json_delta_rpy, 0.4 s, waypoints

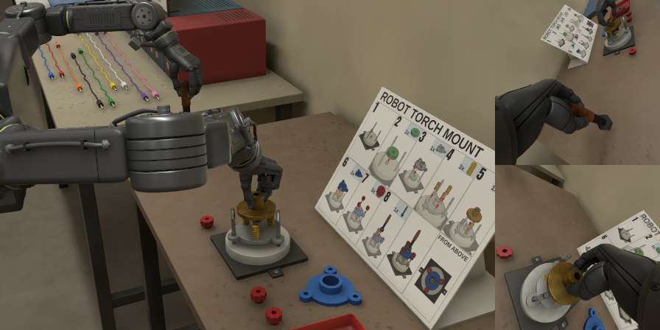R 524 -60 120, 0 0 -100, 79 61 0, 20, tips 13 21 104, 20 54 105, 6 53 105, -9 35 47, -18 35 42. L 463 360 190, 0 0 -100, -76 65 0, 15, tips 13 -24 104, 18 -52 106, 4 -50 105, -10 -45 102, -23 -46 92. Base. Camera 260 -1041 715, 22 86 -46, 97 -25 -2

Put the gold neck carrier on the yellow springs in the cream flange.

{"right": {"position": {"x": 1.5, "y": -0.5, "z": -0.7}, "rotation": {"roll": 1.2, "pitch": -0.5, "yaw": 0.0}, "grip": 0.07, "thumb": {"thumb_x": 2.0, "thumb_y": 21.8, "thumb_z": -7.0}, "index": {"index_x": -1.9, "index_y": -12.0, "index_z": -3.9}, "middle": {"middle_x": -0.4, "middle_y": -8.9, "middle_z": -3.9}, "ring": {"ring_x": -0.2, "ring_y": 0.2, "ring_z": -0.1}, "little": {"little_x": 0.6, "little_y": -0.8, "little_z": 0.6}}, "left": {"position": {"x": -0.1, "y": -0.2, "z": 0.7}, "grip": 0.00, "thumb": {"thumb_x": 2.4, "thumb_y": -14.1, "thumb_z": -4.0}, "index": {"index_x": -1.1, "index_y": 13.6, "index_z": -5.4}, "middle": {"middle_x": -0.5, "middle_y": 1.6, "middle_z": -0.7}, "ring": {"ring_x": 0.0, "ring_y": 0.1, "ring_z": 0.0}, "little": {"little_x": 0.1, "little_y": 0.0, "little_z": 0.0}}, "base": {"forward": -0.1, "left": 0.0, "turn_left": 0.0}}
